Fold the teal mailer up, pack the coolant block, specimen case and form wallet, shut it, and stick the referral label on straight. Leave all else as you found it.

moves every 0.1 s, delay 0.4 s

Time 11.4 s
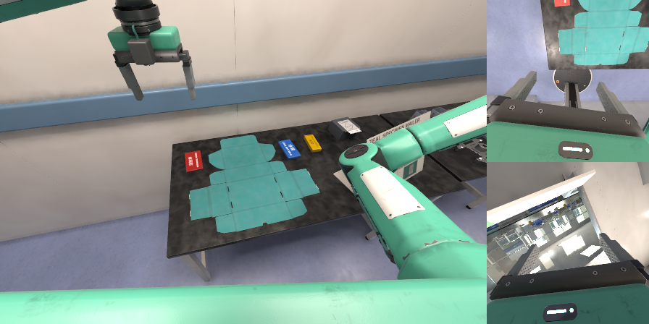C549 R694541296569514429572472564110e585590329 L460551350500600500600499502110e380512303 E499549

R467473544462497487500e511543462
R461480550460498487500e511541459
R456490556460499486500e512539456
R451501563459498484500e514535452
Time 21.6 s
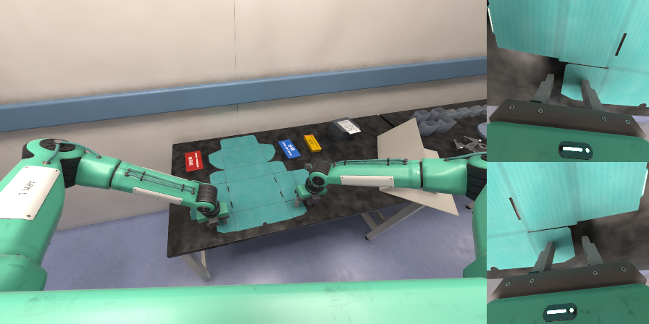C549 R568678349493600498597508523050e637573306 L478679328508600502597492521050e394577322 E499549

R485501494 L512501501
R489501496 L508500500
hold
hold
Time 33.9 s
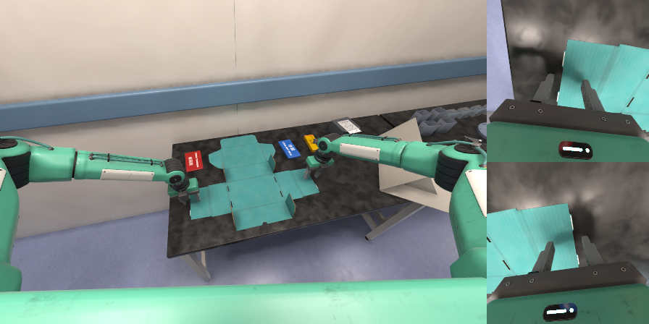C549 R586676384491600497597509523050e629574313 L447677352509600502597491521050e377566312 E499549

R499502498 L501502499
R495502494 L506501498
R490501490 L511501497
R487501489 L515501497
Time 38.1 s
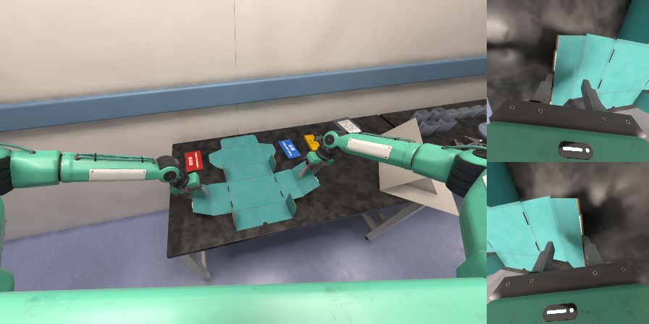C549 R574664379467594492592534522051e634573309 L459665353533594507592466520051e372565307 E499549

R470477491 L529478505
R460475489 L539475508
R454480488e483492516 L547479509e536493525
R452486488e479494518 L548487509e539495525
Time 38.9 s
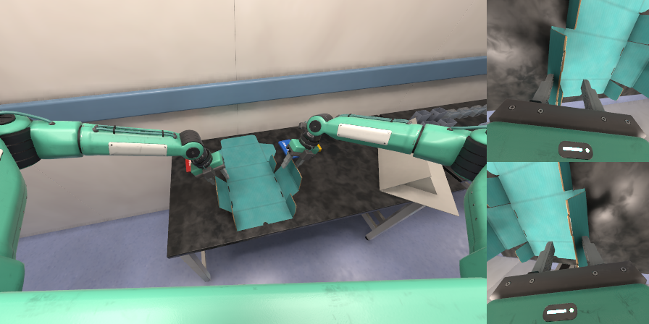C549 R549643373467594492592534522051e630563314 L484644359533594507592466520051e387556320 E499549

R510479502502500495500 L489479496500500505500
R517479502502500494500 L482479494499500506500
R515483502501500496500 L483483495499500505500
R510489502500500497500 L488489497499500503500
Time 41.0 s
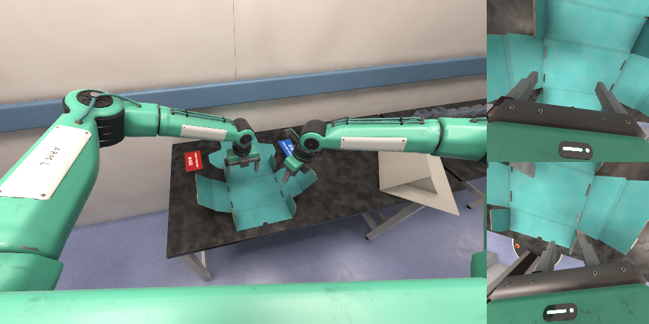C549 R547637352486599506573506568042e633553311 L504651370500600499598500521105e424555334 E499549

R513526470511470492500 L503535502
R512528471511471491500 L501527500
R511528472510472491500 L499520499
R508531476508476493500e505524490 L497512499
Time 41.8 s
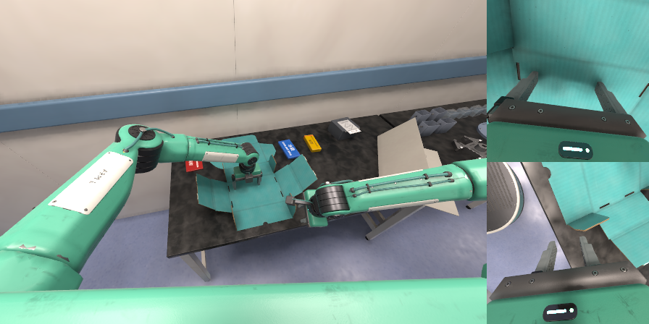C549 R558657326493595530491470595042e644561301 L508679374500600501598500521104e438577334 E499549

Re500507497
hold
R499499500
hold
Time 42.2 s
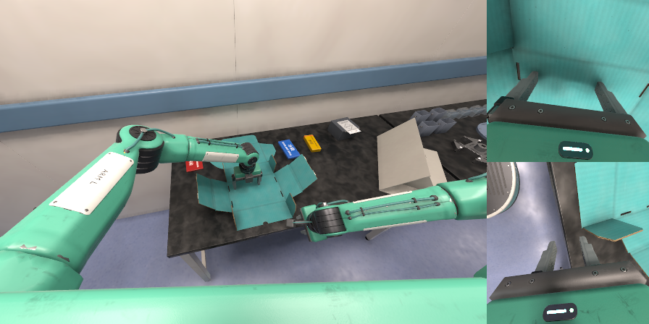C549 R560672323492594533478466591042e644573298 L508679375500600500598500521104e438577334 E499549

hold
R499499501
R499499502
hold
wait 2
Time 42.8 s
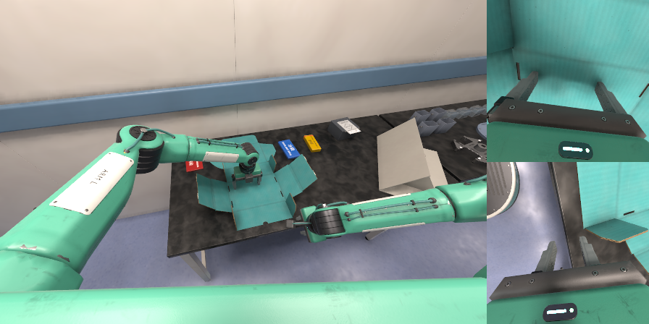C549 R560672323492594534478466591042e644575298 L508679375500600500598500521104e438577334 E499549

R497499509
R494497518
R493487520
R494478518
R494474522
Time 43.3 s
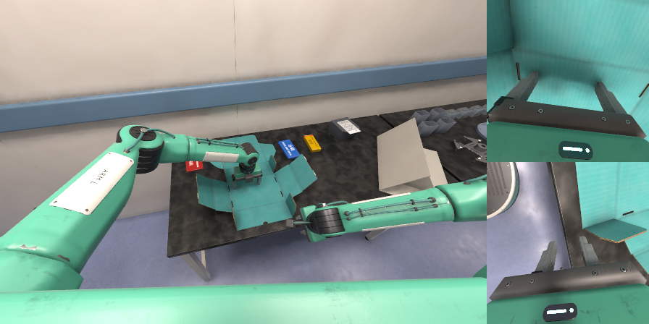C549 R560672324492594534478466591042e644575298 L508679375500600500598500521104e438577334 E499549

R492476526
R491480530
R492486527
R499495503
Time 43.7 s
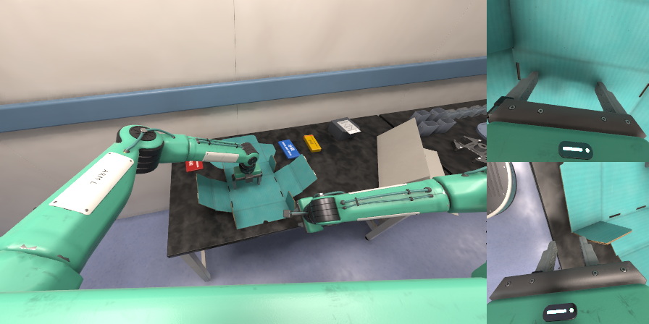C549 R558667331492594533478466591041e642571301 L508679375500600500598500521104e438577334 E499549

R505504477e507503491
R506513465503500501500
R499520467506500501500
R482521476509500502500
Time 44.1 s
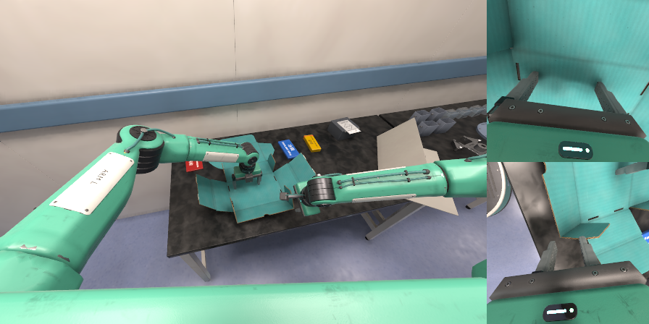C549 R555659341492594533478466592041e640566305 L508679375500600501598500521104e439577334 E499549

R465519487511500502500
R457519504511500502500
R458519518510500503500e464531523
R472513523507500502500
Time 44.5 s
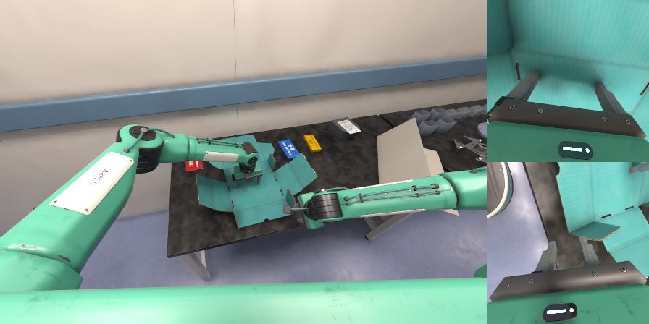C549 R556664330491592537479462590042e643571300 L508679375500600501598500521104e438577334 E499549

R487504521
R496497517500500502500
R498492513498500504500
R498486512496500507500
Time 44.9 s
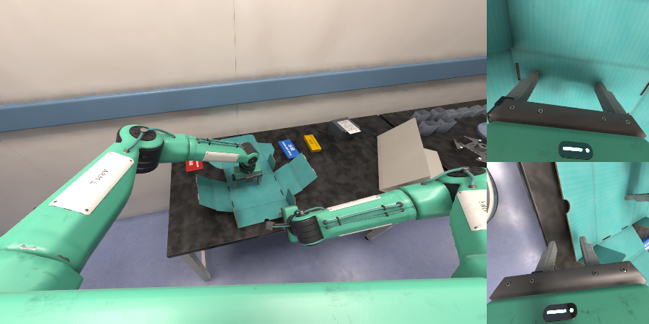C549 R541672330488585551481448583042e631587308 L508679375500600500598500521104e439577334 E499549

R497480514494499509500
R496480518489498509500
R495482521484498508500e502464510
R494486524481497506500
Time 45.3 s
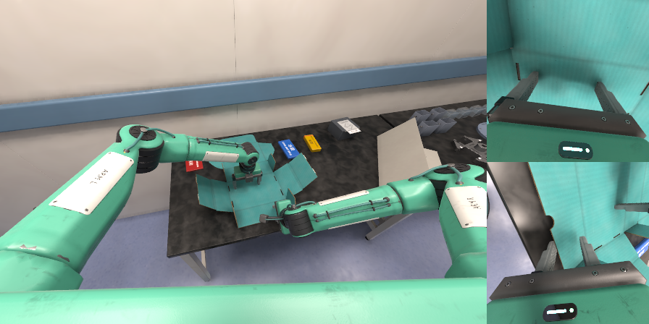C549 R537672337486584552482446582043e629586310 L508679375500600501598500521104e439577334 E499549

R493492524481496503500
R494501520481496500500
R495509514482496498500
R497517504482496496500
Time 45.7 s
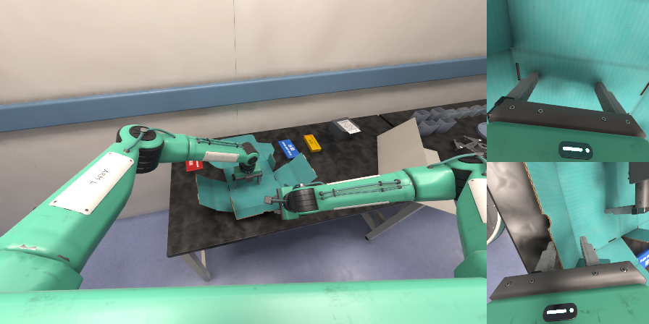C549 R536665344474589538486458590043e632575311 L508679375500600501598500521104e438577334 E499549

R499520497483496496500e478505514
R499514496489497498500e485505509
hold
hold
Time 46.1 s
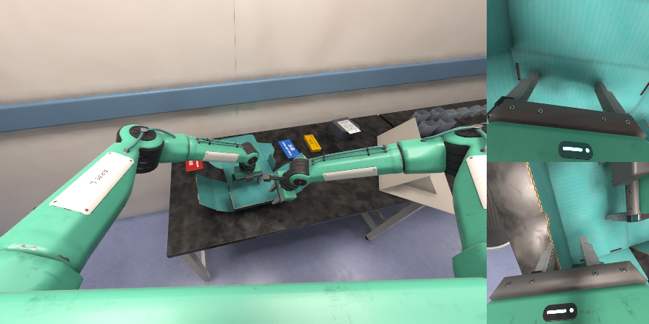C549 R534665351472595511481484597043e624565319 L508679375500600501598500521104e439577334 E499549

hold
R500500501500500500460
R500500501500500500460
R499500501500500500471
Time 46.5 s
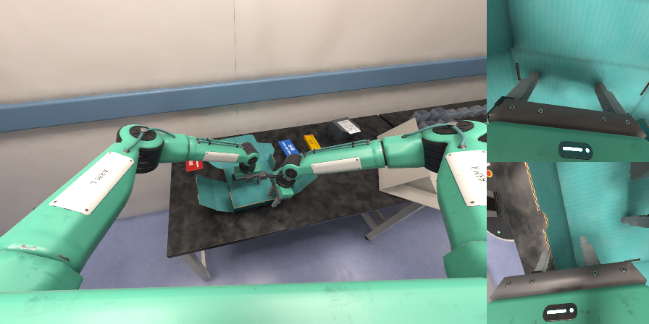C549 R534671350475597494477500597043e619566323 L508679375500600501598500521104e439577334 E499549

R499500500
R500501497499500499500 L497510498
R500502497 L496501498500499500500
R500504497 L495490499500498500500e496492502
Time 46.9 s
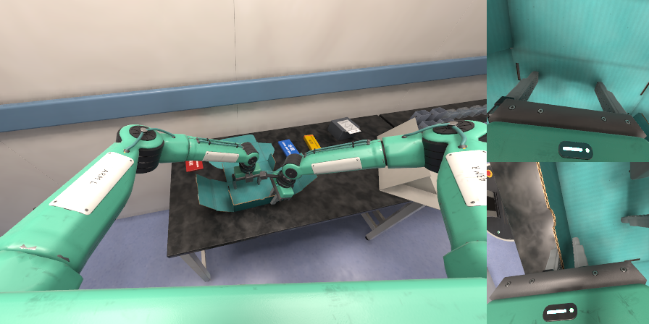C549 R534671350475597494477500597008e619566323 L508679375500600501598500521104e439577334 E499549

L496485500500498500500
L498484500
hold
L499497499500499500500
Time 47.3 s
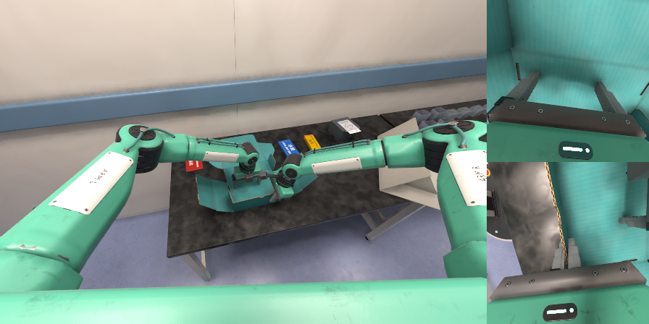C549 R534671350475597495476499597003e619566322 L508679374500600500598500522105e438577333 E499549

L500499499
hold
L498499499500500500460
L494498499499500500460
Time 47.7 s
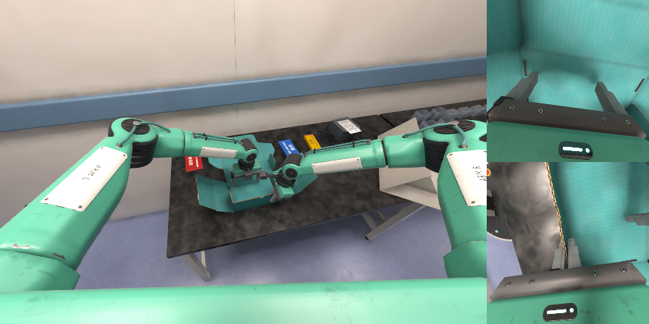C549 R534670350475597495476499597003e619566322 L507674374500600500597500523105e436573334 E499549

L488496499498500500460
L478492499496500499476
L469489498494500498500
L462487498492500498500e470495497
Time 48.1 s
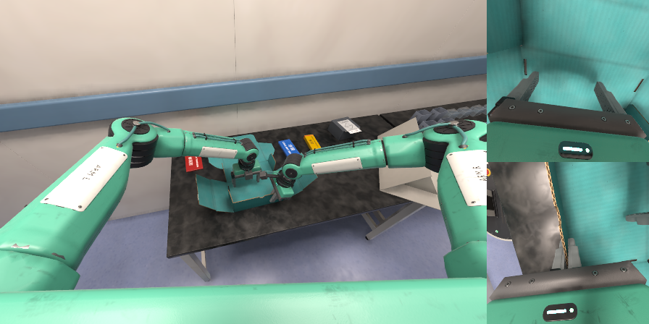C549 R534670350475597495476499597003e619566322 L507674374500600500597500524091e436573334 E499549

L461488500492500498500e472495496
L469492510492500498500e486503497
L478497521492500498500e502511498
L485500526492500498500e515515500
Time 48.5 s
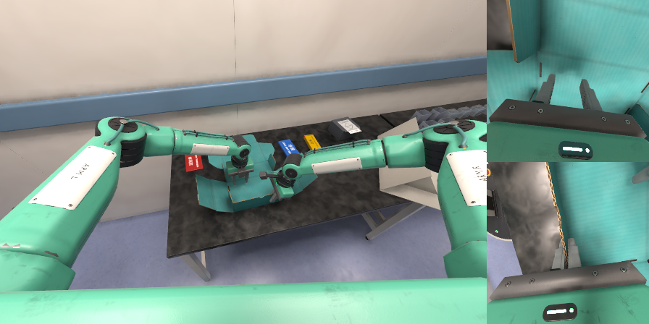C549 R534670350475597495476499597003e619566322 L499671374501600495597500524045e428571333 E499549

L488501525493500498500
L492500519495500499500
L494500512
L497499505500500500500
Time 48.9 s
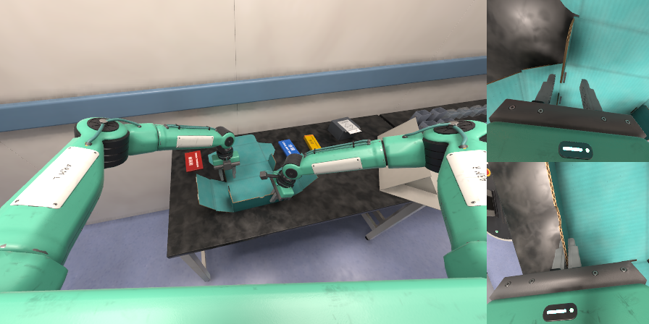C549 R534671350475597495476499597003e619566322 L486667379504598483597500524045e421571332 E499549

hold
L499500499500500500500
hold
hold
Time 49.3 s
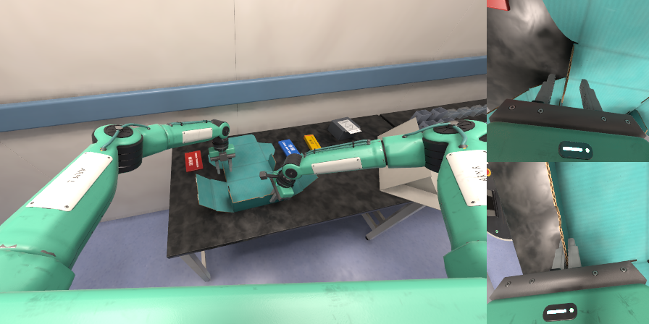C549 R534671350475597495476499597003e619566322 L482668387506597475597500524045e427576332 E499549

hold
hold
L500499499500500500460
L500499499500500500460
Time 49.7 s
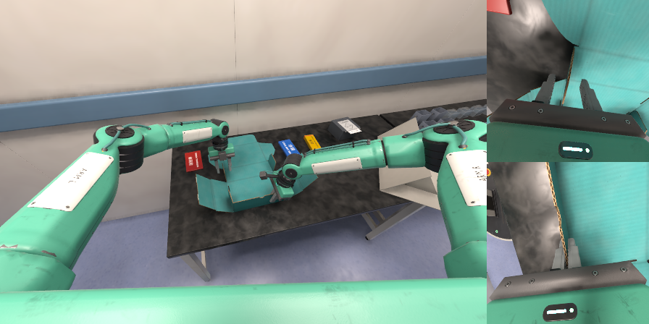C549 R534671350475597495476499597003e619566322 L481668387506597475597500524045e427576332 E499549

L500499499500500500460
L500499499500500500480
hold
hold
hold
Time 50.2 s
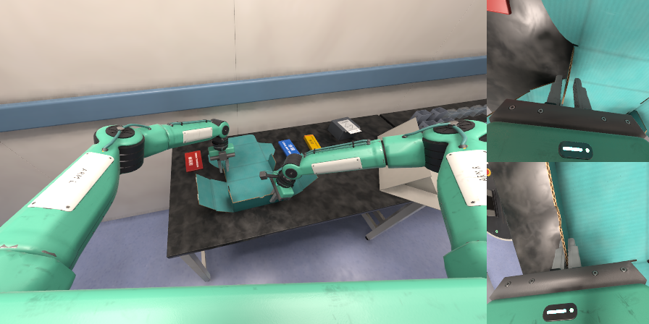C549 R534671350475597495476499597003e619566322 L481668387506597475597500524010e428576332 E499549

hold
hold
hold
L498500498
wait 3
L500498496500501501504
L501495493
L503492487
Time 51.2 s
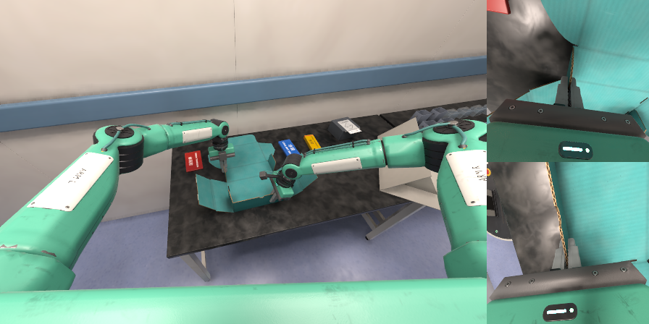C549 R534671350475597495476499597003e619566322 L481668387507597475597500524002e427576332 E499549

L505491481
L508493477498499503500
L511495476497496505504e505494502
L513498476497494505500e508496503
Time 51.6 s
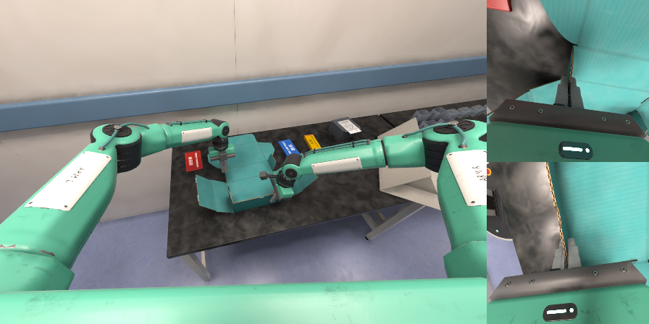C549 R534671350475597494475499597003e619566322 L482667386505597476597501524003e426575332 E499549

L514501477498493505500e507498501
L512504482504493505500e504496501
L510504487510495505500
L508504489514496505500
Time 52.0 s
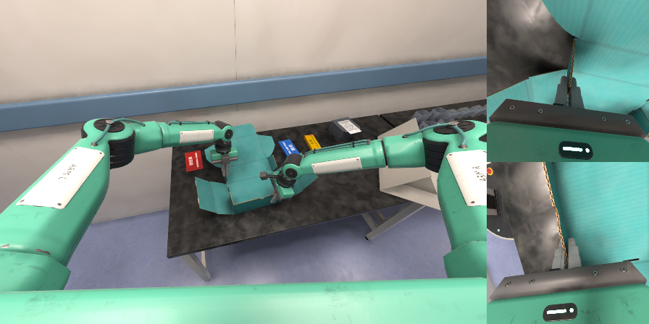C549 R534671349475597493475500597004e619566322 L484665378500597475595507529003e424572333 E499549

L507505490515496505500
L507506491515496504500
L506507492515496504500
L506508493515495503500
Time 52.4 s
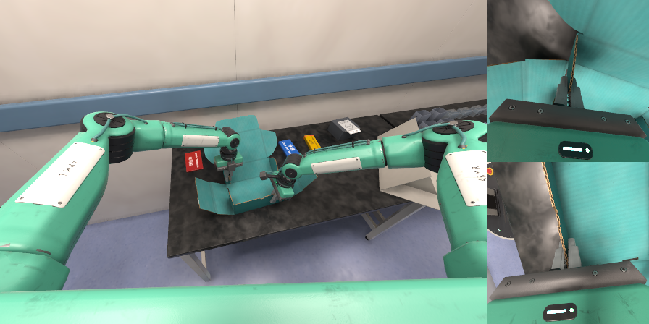C549 R534671349475597493475501597004e619566322 L487666373492599485591513539003e425568334 E499549

L505509494515495503500
L504512494516497503500e506510500
L503514494517499502500e500520498
L502514495517500501500e498523497
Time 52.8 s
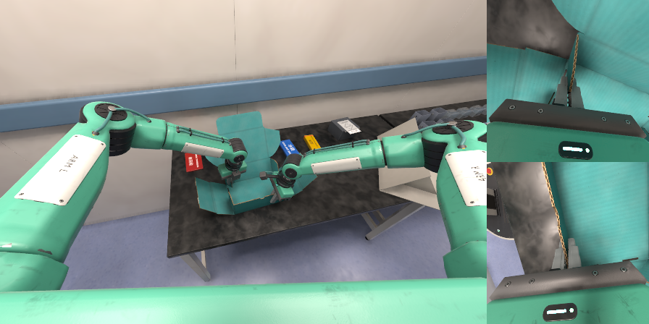C549 R534671350475597493475500597004e619566323 L489668371483598507587512547003e427562335 E499549

L502514497517501500500e503520498
L501516498514501500500e502523497
L501518498510500500500e499528495
L499514500e495522495
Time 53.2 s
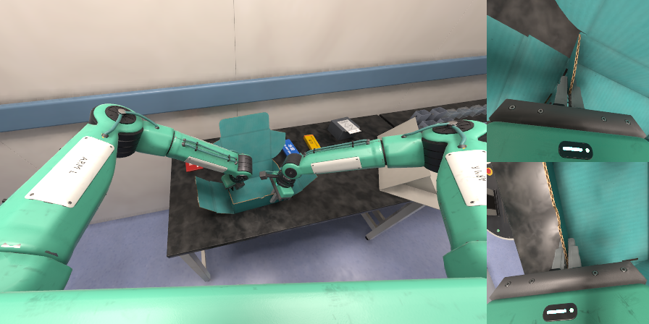C549 R534671350475597494475500597003e618566323 L490671368475592529585506553003e430564335 E499549

L498509500503500498500
hold
hold
R499500500500500500500
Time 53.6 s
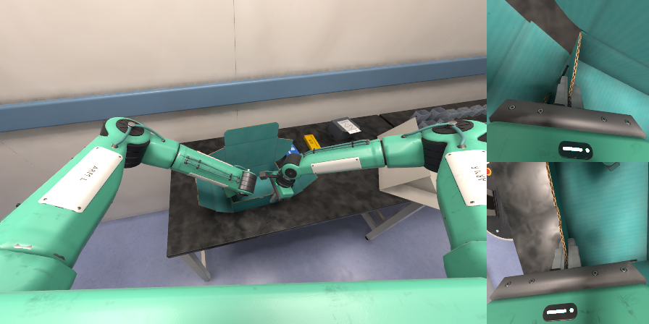C549 R534671350475597494476499597003e618566323 L491675367473586544585500552003e431572334 E499549

hold
hold
hold
R499500500500500500500
hold
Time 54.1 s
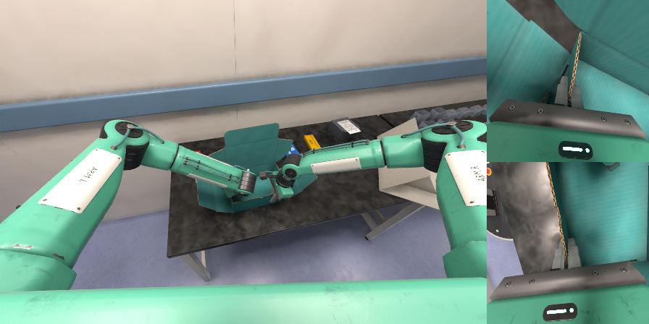C549 R534671350475597494475499597003e618566323 L491675367474586544586500552003e430574334 E499549

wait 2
R499500500500500500540
R499500499500501500540
R500502499499502500540
R500502498499502500538
R500501499
hold
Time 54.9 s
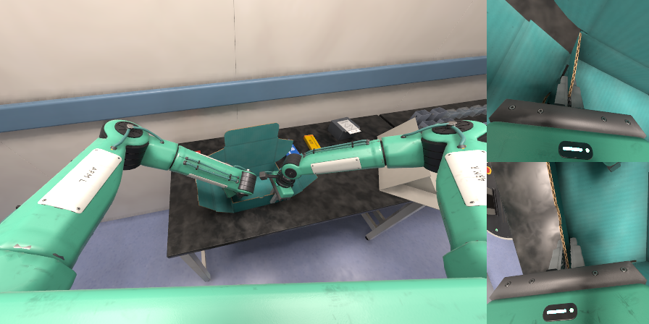C549 R534671350475597494474499597021e618566323 L491675367474586544586500552003e430574334 E499549

hold
hold
R499499499
R503485500
R509464501
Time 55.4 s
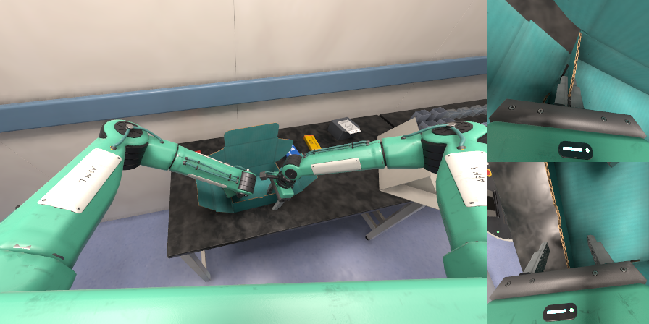C549 R534672350475597494476500597070e618567322 L491675367474586544586499552003e430574334 E499549

R514451504499501500500e519472490
R518450506498503500500e521471487
R524457512496511502500
R532466519493522504500
R538472523490530505500
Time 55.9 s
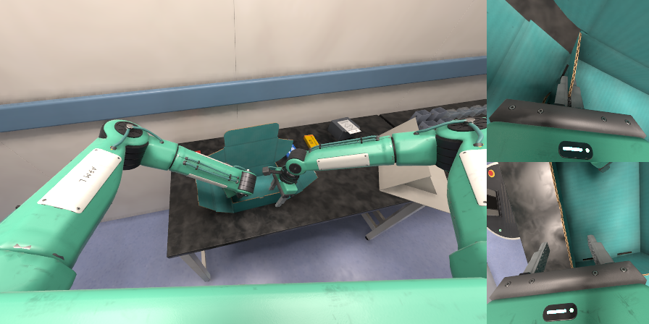C549 R537662350475597494477500597070e622563321 L491675367474586544586499552003e430574334 E499549

R539473525490532506500e524495476
R538476525489532506500e519495480 Le501506499
R536482524487530505500e513499486
R534490522484528505500e507504492 Le502506499
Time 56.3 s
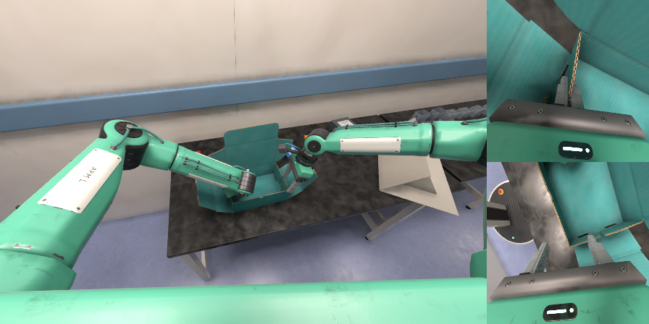C549 R549645356469595493499507600070e633554313 L491675367474586544586499552003e430574334 E499549

R532498521481527506500e501508499
R530504520479526506500e497512503
R530504520478526506500e494513507
R530505519479525506500e492513509
